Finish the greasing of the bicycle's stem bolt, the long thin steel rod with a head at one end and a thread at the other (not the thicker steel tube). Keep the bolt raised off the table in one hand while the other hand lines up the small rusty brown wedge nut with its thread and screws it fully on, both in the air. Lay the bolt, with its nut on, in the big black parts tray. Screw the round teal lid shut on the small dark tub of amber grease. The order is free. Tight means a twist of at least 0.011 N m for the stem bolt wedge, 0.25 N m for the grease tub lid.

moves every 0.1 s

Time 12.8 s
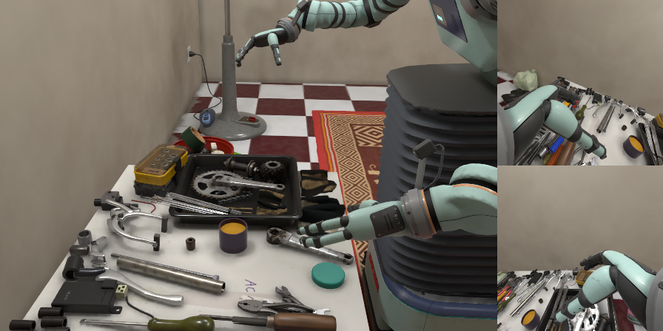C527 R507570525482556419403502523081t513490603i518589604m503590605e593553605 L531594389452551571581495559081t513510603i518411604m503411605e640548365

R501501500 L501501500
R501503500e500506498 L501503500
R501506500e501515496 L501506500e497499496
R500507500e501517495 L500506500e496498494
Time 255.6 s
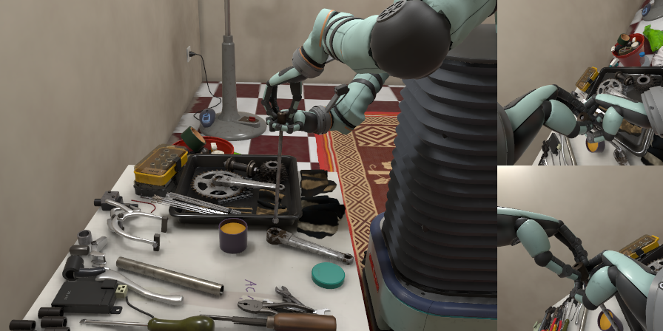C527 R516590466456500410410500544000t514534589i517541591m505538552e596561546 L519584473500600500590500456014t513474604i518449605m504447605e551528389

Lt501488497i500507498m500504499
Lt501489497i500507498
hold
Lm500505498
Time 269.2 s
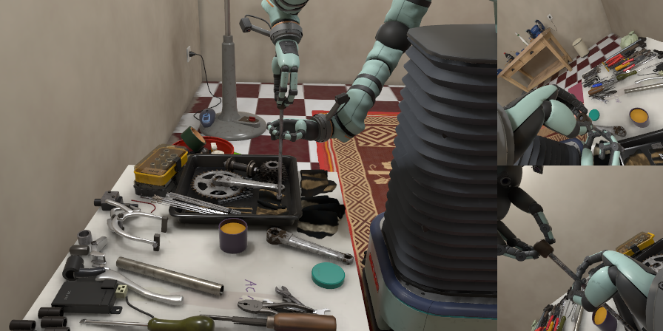C527 R517595468456500410410500544000t516530590i519544592m506538553e595560545 L517574469487599494473502596016t512475604i518448605m503445606e532506429

Lt500503500i500497500m500497500
Lt500508500i500491500m500492499
Lt500508500i500491500
Li500492500
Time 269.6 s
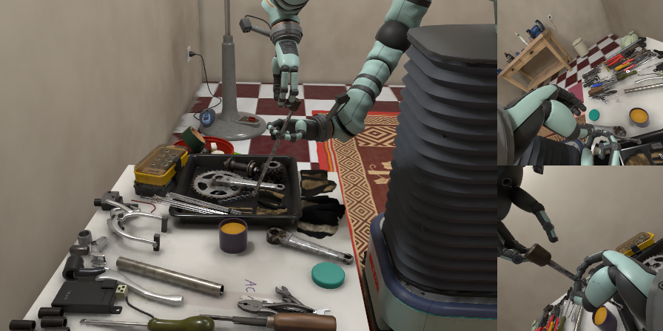C527 R517595468456500410410500544000t514530590i519544591m506538553e595560545 L517574469487599494473502596030t512481605i518440605m503439605e532506429

Rt504508496i499491494
Lt501502500
hold
Ri501492495
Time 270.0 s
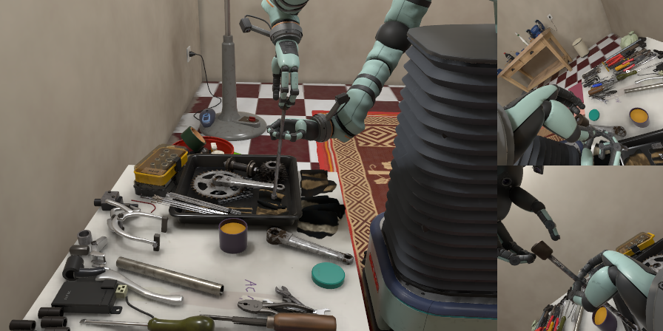C527 R517595468456500410410500544000t516530590i516544591m506538553e595560545 L517574469487599494473502596036t513485604i518436605m503436605e532506429

hold
hold
Le503511496
Le505519494
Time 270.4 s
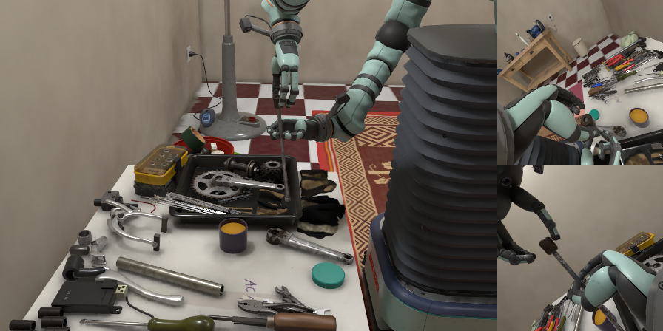C527 R517595468456500410410500544000t517529590i516544591m506538553e595560545 L517574469487599494472502596036t513485604i518436605m503436605e533508429

Le505516495
L501498500
L502494500500498501500
L503492500502486500500
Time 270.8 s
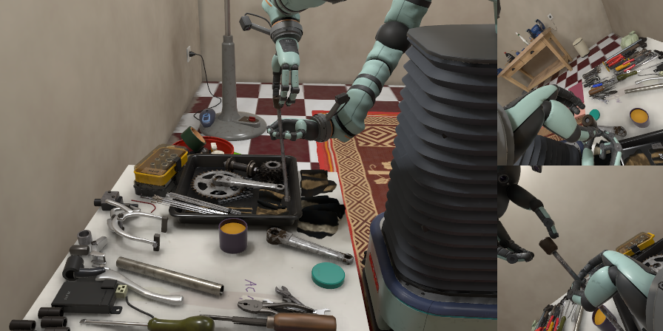C527 R517595468456500410410500544000t517529590i516544591m506538553e595560545 L517572469486599494471502596036t513485604i518436605m503436605e534511428

L502491499505472499500
L501495499506461499500
L501498499506454499500
L501500499506452499500
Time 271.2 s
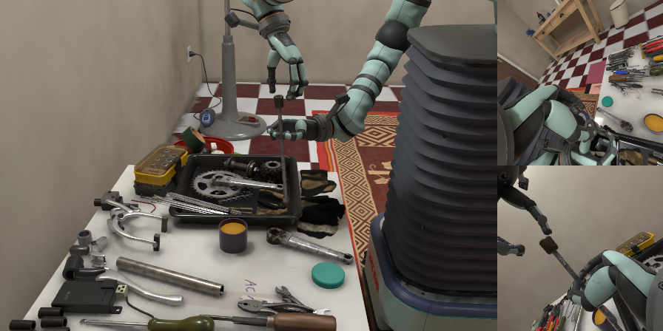C527 R517595468456500410410500544000t517529590i516544591m506538553e595560545 L518570468490599495425496566036t513485605i518436605m503436605e532508424

L501500499506452499500
L501500499505451498500
L502501500505451498500
L502501500504451498500
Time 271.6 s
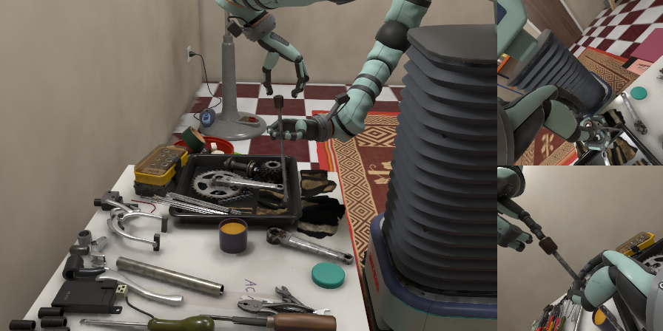C527 R517595468456500410410500544000t517529590i516544591m506538553e595560545 L518570468495600497400495498036t513485604i518436605m503436605e534510412

L501500499503452498500
L501500499503452498500
L501501500503451498500
L501501500502451499500
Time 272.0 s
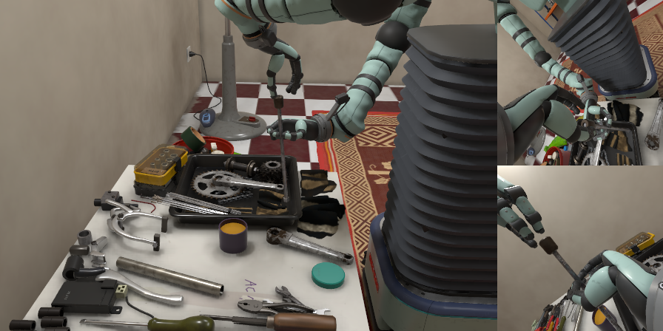C527 R517595468456500410410500544000t517529590i516544591m506538553e595560545 L519570468499600499428499430036t513485605i518436605m503436605e539514396

L501500500501451500500
Rt500508496 L501500501501451500500
L502501501501451501500
L502501501501452501500e514501479
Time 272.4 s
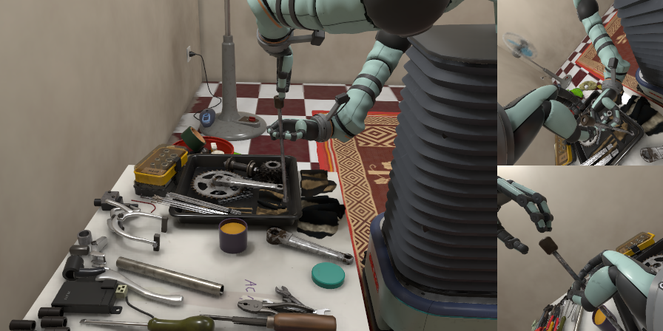C527 R517595468456500410410500544000t516529590i516544591m506538553e595560545 L518570469500600498495498400036t513485605i518436605m503436605e546514382

L502500501501452501500
L501500501501452501500
L501500502501451501500
L501501502500451501500
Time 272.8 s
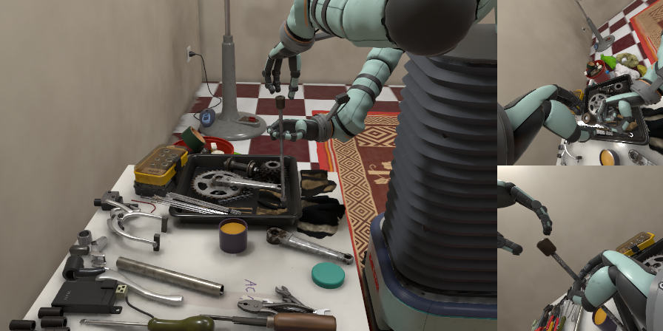C527 R517595468456500410410500544000t516529590i516544591m506538553e595560545 L519570469501600500563499423036t513485605i518436605m503436605e552520380

L500501502500451502500
L500500501499451502500
L500500501499450501500
L500500501499451501500
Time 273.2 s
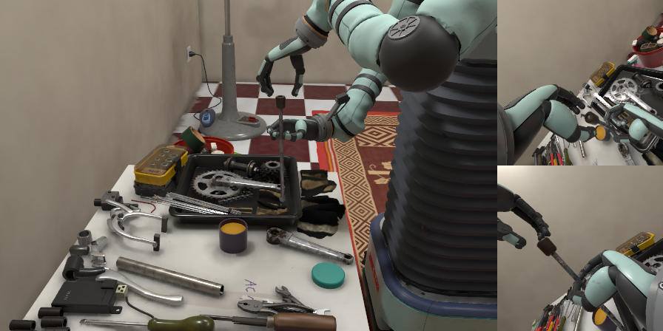C527 R517595468456500410410500544000t516529590i516544591m506538553e595560545 L518570469502600501599498487036t513485605i518436605m503436605e555535392

L500500501499451502500
L499499502499451502500e546551574
L499499501498453502500e564547591
L502501499497459501500
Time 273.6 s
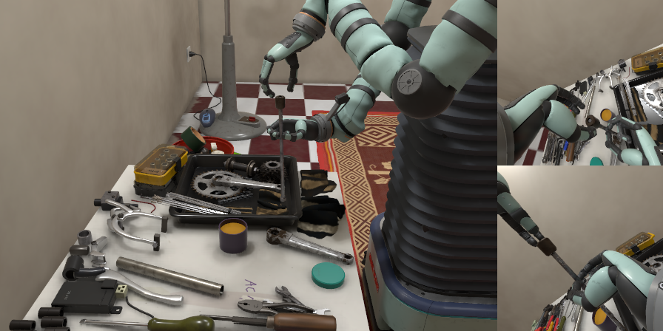C527 R517595468456500410410500544000t516529590i516544591m506538553e595560545 L517569469500600502583498556036t513485605i518436605m503436605e572555423

L504502498497468500500
L502501499498480501500
L502501500498491501500
L502501500499497501500
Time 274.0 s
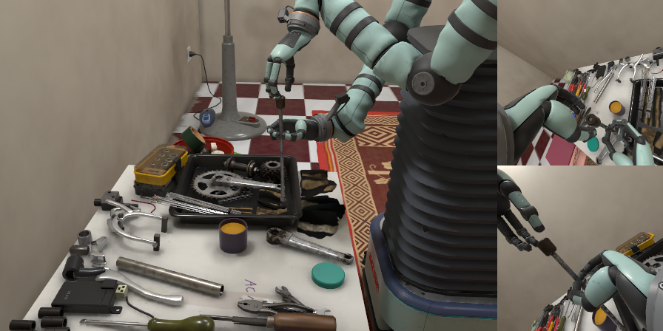C527 R517595468456500410410500544000t516529590i516544591m506538553e595560545 L518569469501600500560499580036t513485605i518436605m503436605e582556441

hold
hold
L498502503498500499500t500499500i500501500
L497504506496500497500t500494499i500504499m500501500
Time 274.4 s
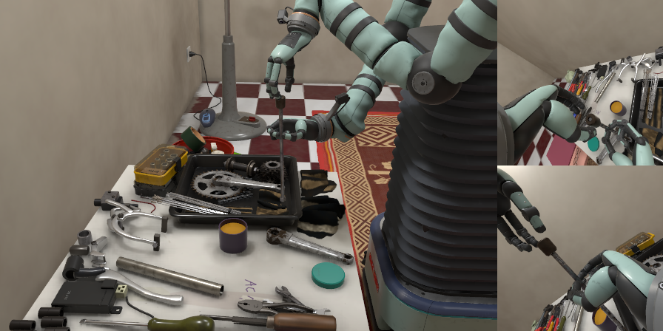C527 R517595468456500410410500544000t516529590i516544591m506538553e595560545 L517570470501600499559500580036t513485604i518436605m503436605e582556442

L498507504497500497500t500497500i500503500
L500509501498500498500t500497500i500502500
L502510499t500492499i500505500m500503500
L502509499t500499500i500501500m501500500
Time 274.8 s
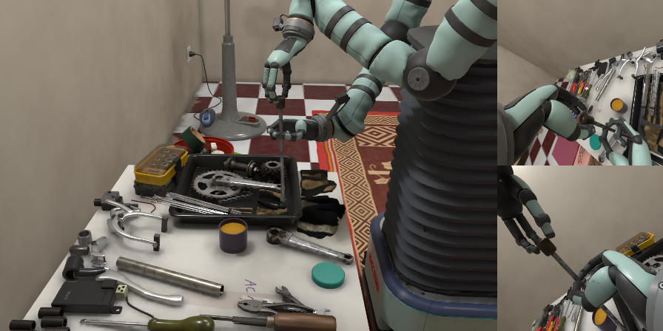C527 R517595468456500410410500544000t516529590i516544591m506538553e595560545 L517573470505600495559501581029t513480604i518440605m503438605e581555443

L501507499500500500500t500502500i500499500m500502500
L500504500e496499496
L501502500e496499497
hold
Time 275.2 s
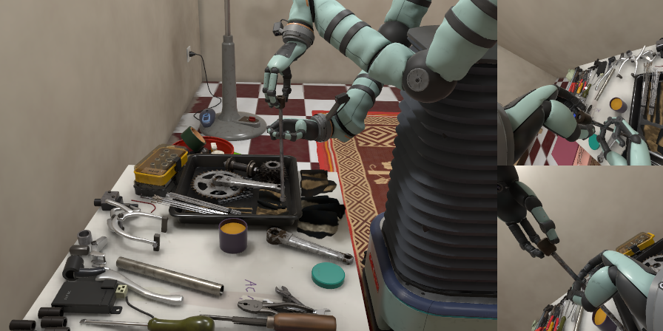C527 R517595468456500410410500544000t516529590i516544591m506538553e595560545 L517575470505600495559501581030t513481604i518439605m503440605e580555441

hold
hold
Lt500496500i500505500m500504500
hold
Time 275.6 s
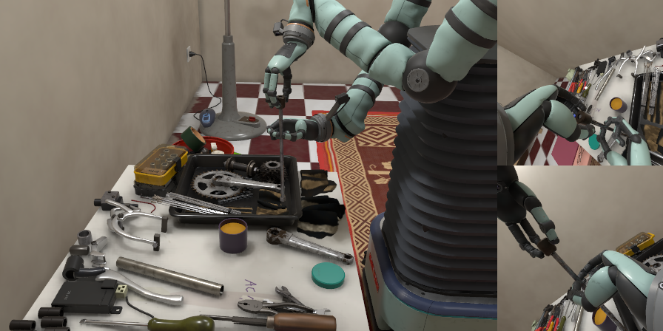C527 R517595468456500410410500544000t516529590i516544591m506538553e595560545 L517575470505600495559501581027t513480604i518441605m503441605e580555441

Li500505500m500504500
Lt500497500i500505500m500504500
Lt500497500i500505500m500504500
Lt500497500i500505500m500504500
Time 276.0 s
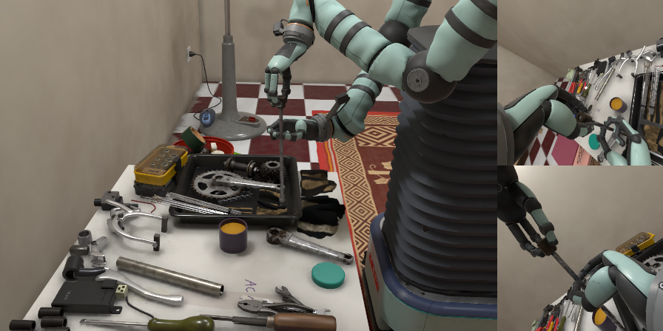C527 R517595468456500410410500544000t516529590i516544591m506538553e595560545 L517575470505600495559501581018t513477604i518447605m503446605e580555441

Lt500497500i500505500m500504500
Lt500501500i500501500m500504500
Lm500502500
Lt500493498i500505498m500500499
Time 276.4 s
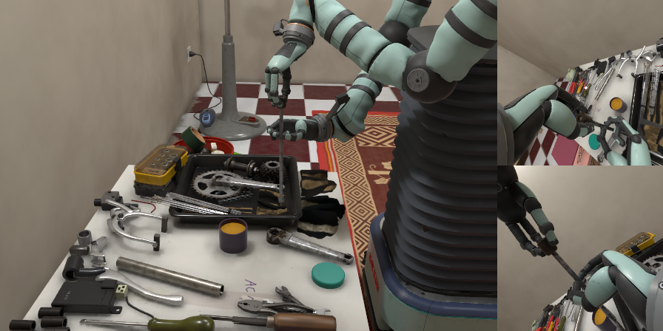C527 R517595468456500410410500544000t516529590i516544591m506538553e595560545 L517575470505600495559501581017t513478604i518449606m503449605e580555441

Lt501486497i499509497m501501499
hold
Lt501489497m500503499
hold
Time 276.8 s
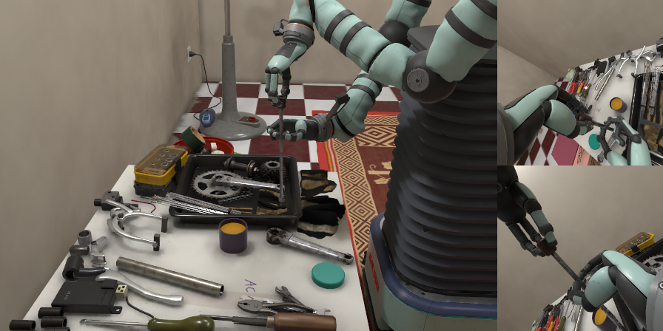C527 R517595468456500410410500544000t516529590i516544591m506538553e595560545 L517575470505600495559501581014t513475604i517449605m503448605e580555441

hold
L500501500t501489497i500509497
L500501500500502500500m501504499
Rt500509496 L500501500501515499500t501488497e487502475
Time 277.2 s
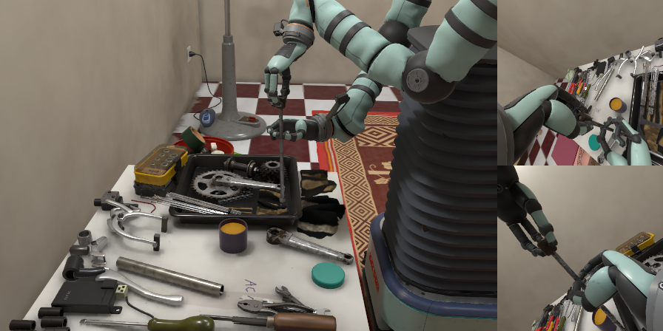C527 R517595468456500410410500544000t516529590i516544591m506538553e595560545 L517575471505600495563501578014t513475604i518450605m503448605e579555441

L501501501502531499500i499509497
L501500501502543498500t501487496i499510497m500504498e458487429
L502501500502550497500t502485495i499510496
L503501499502553496500
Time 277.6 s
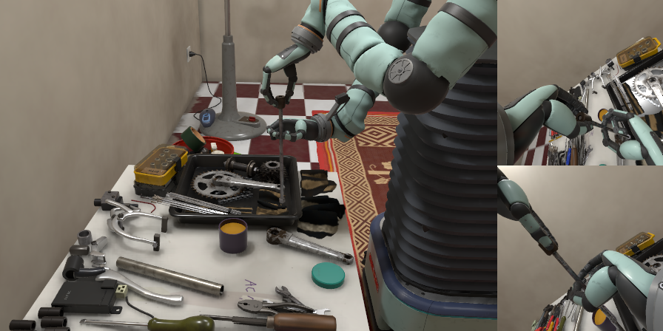C527 R517595468456500410410500544000t515530590i516544591m506538553e595560544 L517576471504600494598498522013t513475604i518450605m503449605e564549413

L502501499503554496500i499510496
L502500499504554496500
L502500499503554496500
L502500499503554496500
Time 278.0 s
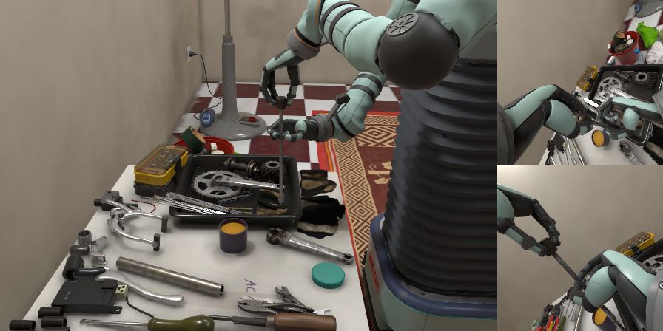C527 R517595468456500410410500544000t514530590i516544591m506538553e595560544 L518576471504600493582493444013t513475604i517450605m503449605e553532390

L502500499504554496500
L502500499504553496500
L500500499503553496500
L499500499503553497500e486486510
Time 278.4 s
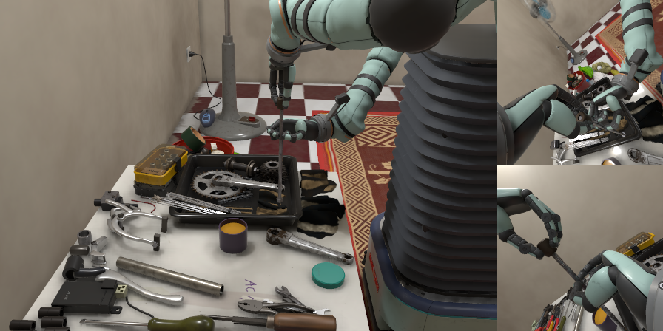C527 R517595467456500410410500544000t514530590i516544591m506538553e595560544 L518576470504600493516493402013t513475604i517450605m503449604e548519384

L499500499504553497500
L500500499504553496500
L501499500503554496500
L501500500502554497500
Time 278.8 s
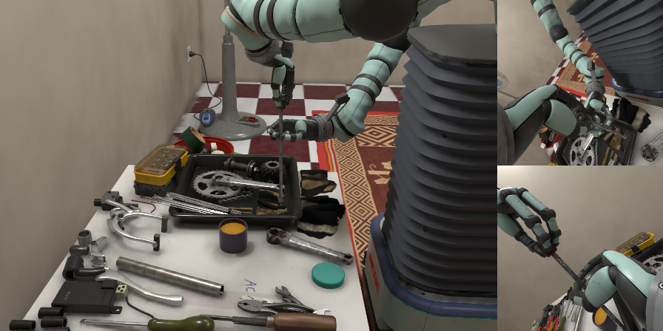C527 R517595468456500410410500544000t514530590i516544591m506538553e595560544 L518575470505600495440499420013t513475604i517450605m503449604e542518395

L500500500502554497500
L500500500502554497500
L500500500502554498500
L500500501502554498500
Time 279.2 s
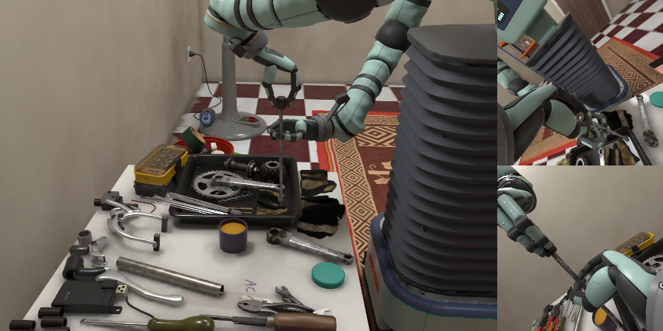C527 R517595468456500410410500544000t514530590i516544591m506538553e595560545 L518576469505600496401504489013t513475604i517450605m503449604e536516415

L500500501502554498500
L499500500502554498500
L499500501502554498500e498488529
L499500501502554498500e497483522
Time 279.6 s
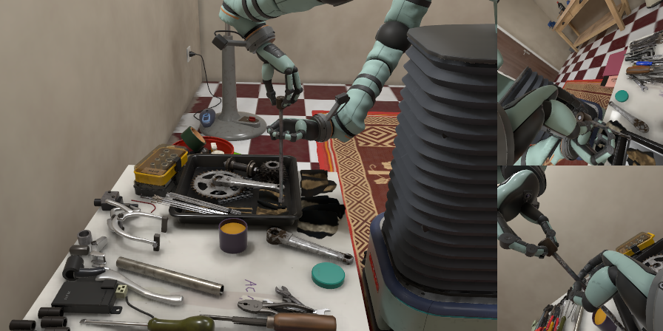C527 R517595468456500410410500544000t515530590i516544591m506538553e595560545 L517576470505600496424506565013t513475604i517450605m503449605e535512429

L500500501501554498500e496482514
L500500501502553498500e496485506
L500500501502552497500
L500499501502546498500e498497492
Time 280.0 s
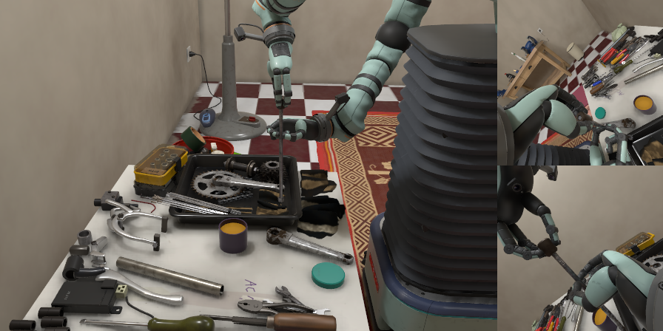C527 R517595468456500410410500544000t515530590i516544591m506538553e595560545 L517575470505600495494505600013t513475604i517450605m503449605e533507432

L501500500502537499500
L500500500501522499500
hold
hold
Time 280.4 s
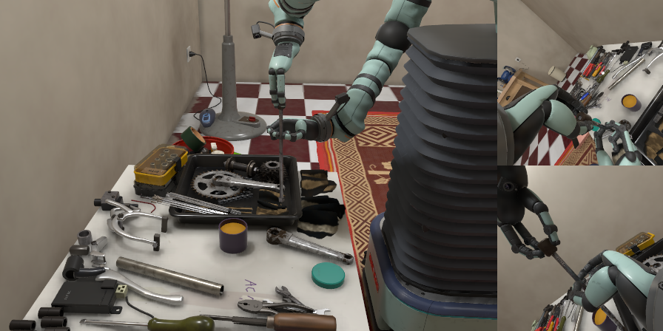C527 R517595468456500410410500544000t515530590i516544591m506538553e595560545 L517575470505600495521504598013t513475604i517450605m503449605e533508428

hold
Lt500489497i500508497m500503499
L501500500t500496499i500503499m500501500
Lt500501500i500499500m500499500
Lt500501500m500499500
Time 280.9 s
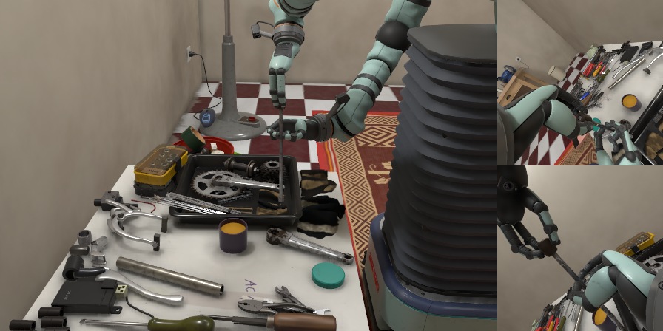C527 R517595468456500410410500544000t515530590i516544591m506538553e595560545 L517575470505600495521504598016t513476604i518448605m503447605e533508428

Lt500502500i500498500m500498500
Lt500502500i500498500m500498500
Lt501506500i500493500m500494500
Lt500508500i500489500m500491500
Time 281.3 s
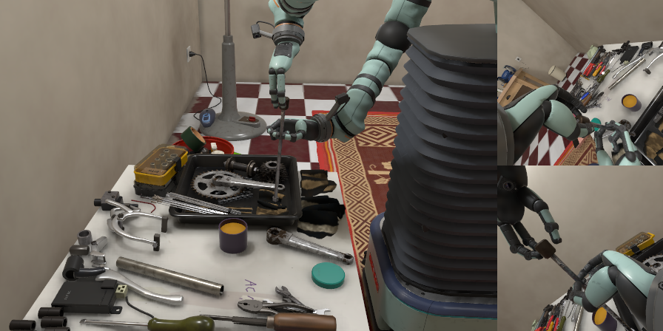C527 R517595468456500410410500544000t514530590i516544591m506538553e595560545 L517575470505600495521504598024t513480604i518444605m503443605e533508428

Lt500506500
hold
hold
Lm501499500
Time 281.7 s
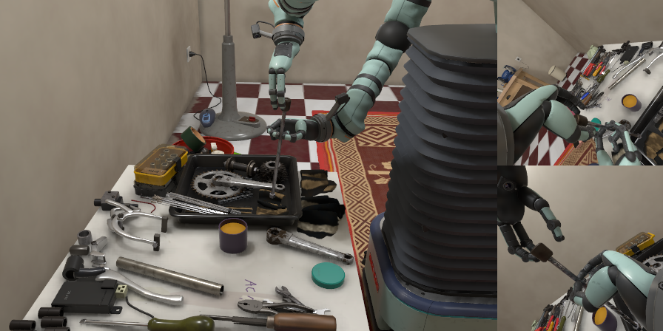C527 R517595468456500410410500544000t514530590i516544591m506538553e595560545 L517575470505600495521504598035t513485604i518436605m503437605e533508428

hold
hold
L501501500500498500500
L501501499499485501500
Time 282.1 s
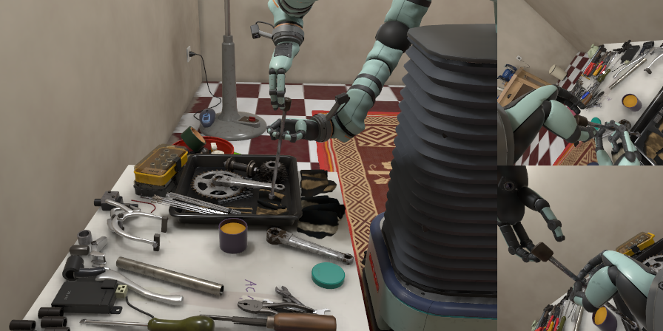C527 R517595468456500410410500544000t514530590i516544591m506538553e595560545 L517576470505600495517504599036t513485604i518436605m504437605e533508428

L501500499498470502500
L501500499498458502500
L501500499498451503500
L501500499498449503500
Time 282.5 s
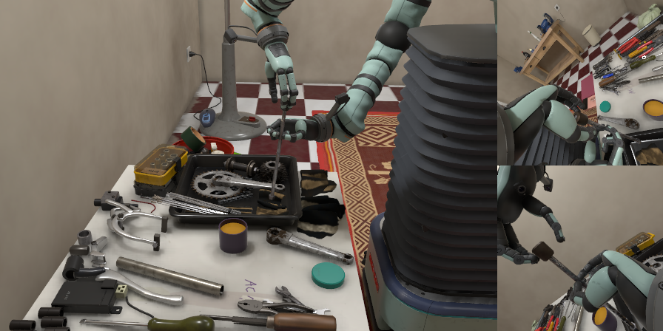C527 R517595468456500410410500544000t514530590i516544591m506538553e595560544 L517576470504600495452506588036t513485604i518436605m504437605e533504434

Rt503509496i501493496 L502500499498449502500
L502500499498449502500
L502500499498449503500
L502500500498449503500e498506471
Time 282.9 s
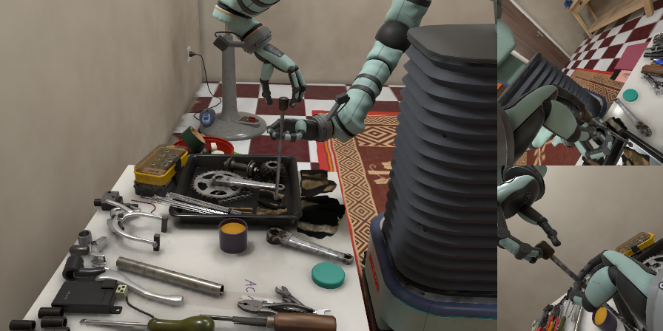C527 R517595468456500410410500544000t515530590i516545592m506538553e595560545 L518575470504600495404505527036t513485604i518436605m504437605e532503430

L502501500498449502500e500512462
L501501499498449502500
L501501499498449502500
L502500500498449503500
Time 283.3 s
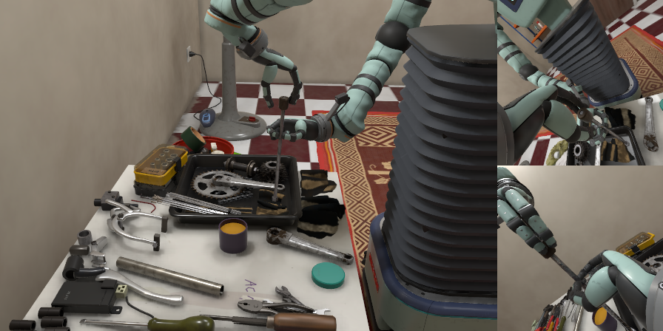C527 R517595468456500410410500544000t515530590i516545592m506538553e595560545 L518575470505600494413501451036t513485604i518436605m504437605e533506412

L502500500499450503500
L502500500499456503500
L502501500500464502500e506491471
L501500500501479501500
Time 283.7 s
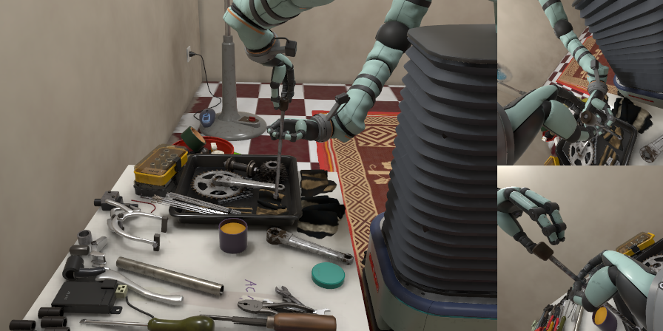C527 R517595468456500410410500544000t515530590i516545592m506538553e595560545 L518575470506600495457498410036t513485604i518436605m504437605e536504395

L501500500
hold
L502501500500501501500
hold
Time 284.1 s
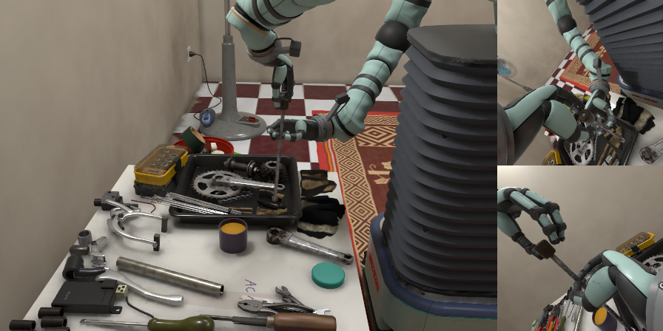C527 R517595468456500410410500544000t515530590i516545592m506538553e595560545 L518575470505600495459498409036t513485604i518436605m504437605e536503394

L501500500
Lt500497500i500503500m500503500
L503501499501500504500t500496500m500501500
L505502498502500507500t500498500m500502500
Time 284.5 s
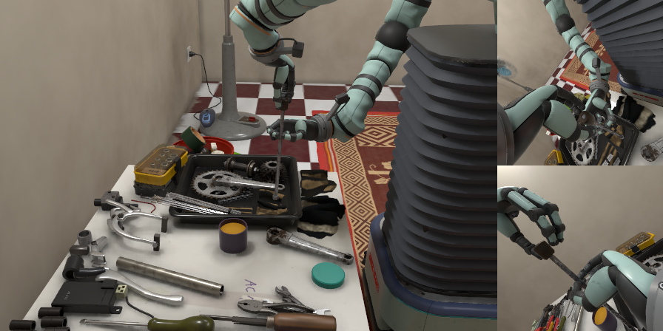C527 R517595468456500410410500544000t515530590i516545592m506538553e595560545 L519575470501600496459497409032t513482604i518439605m504438605e537503393

L505502498502500507500t500496500i500503500m500502500
L505501499502500506500t500500501i500501500m500501500
Lt500501500
Lt500501500i500499500
